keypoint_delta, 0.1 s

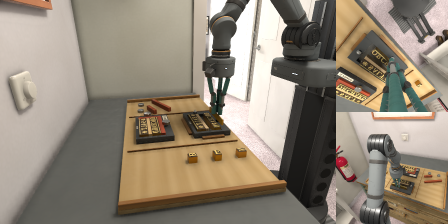R 179 301 762, 0 100 0, 99 0 14, 12. Base. Camera 1182, -1 37 93, 100 3 0

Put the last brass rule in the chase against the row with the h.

R501502500504500501495500501
